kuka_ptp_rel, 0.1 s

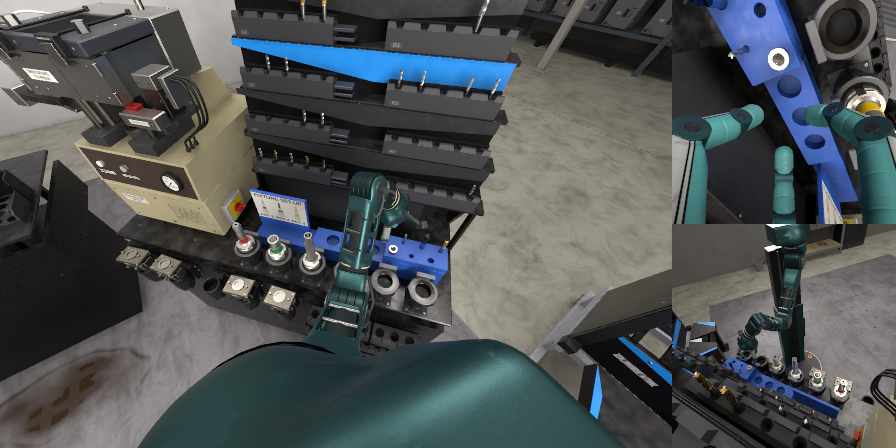R joints 49 33 104 -34 -100 -138, 360 -414 261, 10 -14 -99, 28 96 -11, 43, tips 0 -30 153, 26 15 153, -26 15 153. Torso joints 845. Base. Head -35 52. Camera 91 -44 835, 50 -35 -79, -57 -82 0

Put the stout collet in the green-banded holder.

PTP_REL {A1 1.42, A2 0.89, A3 -3.52, A4 0.53, A5 0.72, A6 -0.04}
GRIP(43.3)
